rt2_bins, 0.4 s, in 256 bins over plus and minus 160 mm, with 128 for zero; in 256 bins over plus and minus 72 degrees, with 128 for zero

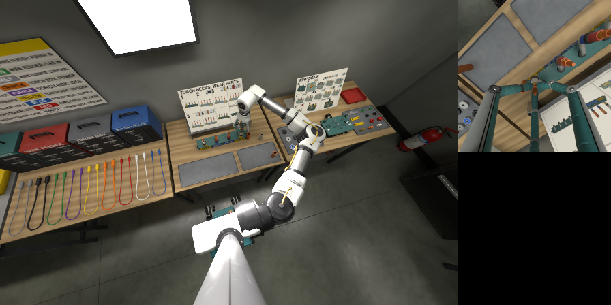R 556 -271 178, 3 -1 -100, 94 33 3, 9, tips 0 -10 199, 10 5 199, -9 6 199. Base. Camera 48 -27 1074, 38 -12 -92, -30 -95 0

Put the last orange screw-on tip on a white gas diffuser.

0 128 128 127 128 128 121 255 128 128 128 128 128 128 128 128 128 128 128 128
